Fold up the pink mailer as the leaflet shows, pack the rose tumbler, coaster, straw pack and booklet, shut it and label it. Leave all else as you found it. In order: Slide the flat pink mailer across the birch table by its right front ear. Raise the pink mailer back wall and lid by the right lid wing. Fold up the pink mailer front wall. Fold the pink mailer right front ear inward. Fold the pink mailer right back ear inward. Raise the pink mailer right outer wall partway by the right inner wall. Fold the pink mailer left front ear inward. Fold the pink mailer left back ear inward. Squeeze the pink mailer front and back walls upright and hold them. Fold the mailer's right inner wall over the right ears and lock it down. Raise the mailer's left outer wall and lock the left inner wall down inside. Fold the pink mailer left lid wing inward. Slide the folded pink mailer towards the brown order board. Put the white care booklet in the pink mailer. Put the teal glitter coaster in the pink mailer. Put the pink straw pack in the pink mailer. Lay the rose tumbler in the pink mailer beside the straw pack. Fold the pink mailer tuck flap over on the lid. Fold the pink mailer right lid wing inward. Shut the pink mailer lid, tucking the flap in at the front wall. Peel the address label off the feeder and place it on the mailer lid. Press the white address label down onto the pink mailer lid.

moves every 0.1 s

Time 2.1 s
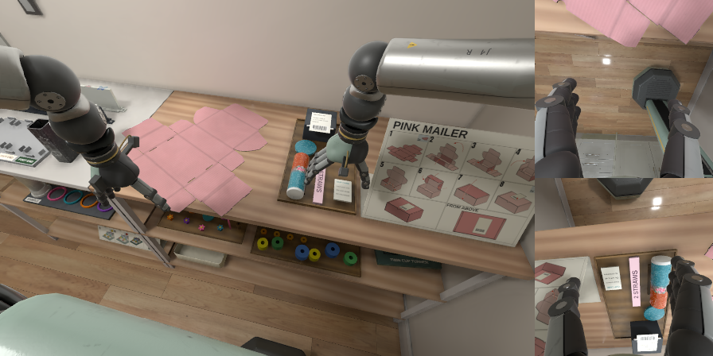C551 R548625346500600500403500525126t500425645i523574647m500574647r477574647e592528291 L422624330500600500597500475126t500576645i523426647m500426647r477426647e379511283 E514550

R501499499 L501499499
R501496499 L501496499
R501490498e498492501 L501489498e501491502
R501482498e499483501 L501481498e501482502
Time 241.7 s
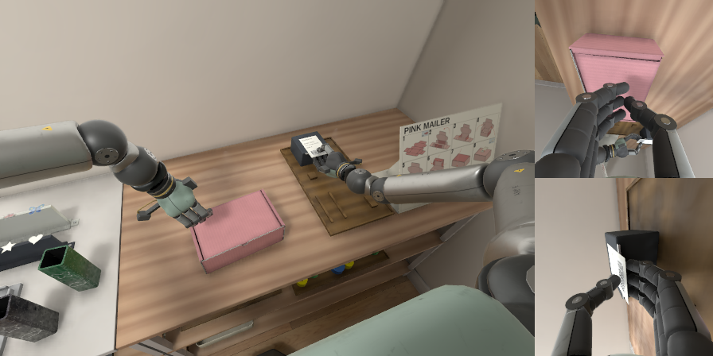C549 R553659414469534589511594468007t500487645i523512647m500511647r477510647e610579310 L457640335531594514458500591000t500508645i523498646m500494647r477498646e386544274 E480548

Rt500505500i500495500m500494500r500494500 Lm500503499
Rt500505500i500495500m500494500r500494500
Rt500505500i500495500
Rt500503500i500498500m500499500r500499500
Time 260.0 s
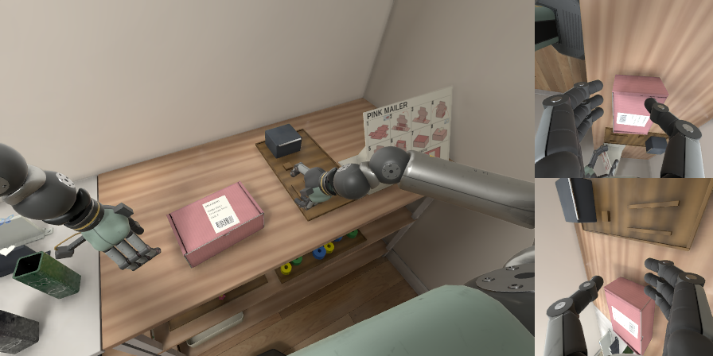C549 R527643362465574557539567437060t500460645i523538647m500538646r477538647e624583293 L428634312522597513448500585060t500540645i523462647m500462647r477462647e366540248 E480548

R500499497 L499499498
R500499498
hold
hold
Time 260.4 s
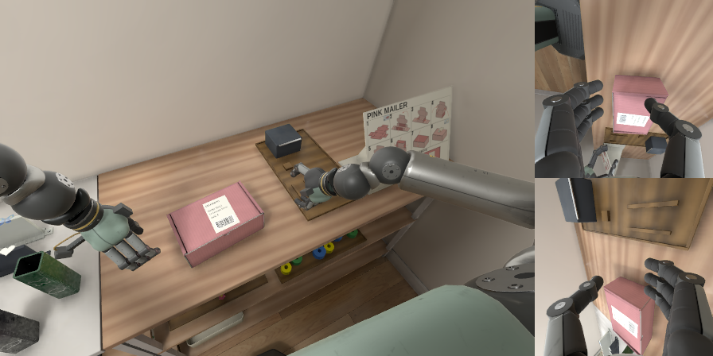C549 R527643361465574557539567437060t500460645i523538647m500538646r477538647e624583293 L428634312522597513448500585060t500540645i523462647m500462647r477462647e366540248 E480548

hold
hold
hold
hold
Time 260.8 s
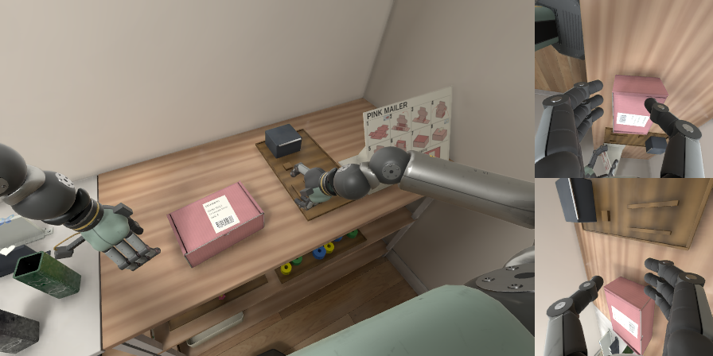C549 R527643361465574557539567437060t500460645i523538647m500538646r477538647e624583293 L428634312522597513448500585060t500540645i523462647m500462647r477462647e366540248 E480548

done
